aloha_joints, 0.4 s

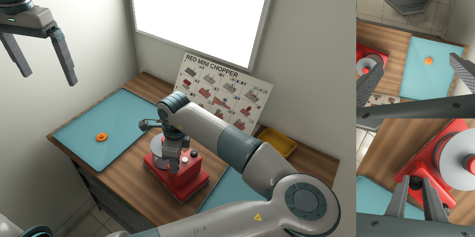R joints 122 63 -111 127 -75 88 -35, 458 -329 150, 0 0 -100, 100 10 0, 25. L joints 135 14 -84 89 -45 105 -97, 435 0 461, 0 0 -100, 0 100 0, 128. Torso joints 654. Camera 48 -456 803, 68 19 -71, 27 -96 0
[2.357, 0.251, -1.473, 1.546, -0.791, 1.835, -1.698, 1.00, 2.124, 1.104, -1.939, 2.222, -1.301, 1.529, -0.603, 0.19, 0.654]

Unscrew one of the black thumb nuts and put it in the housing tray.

[2.357, 0.251, -1.473, 1.545, -0.792, 1.836, -1.699, 1.00, 2.057, 1.112, -1.855, 2.217, -1.309, 1.569, -1.648, 0.11, 0.654]
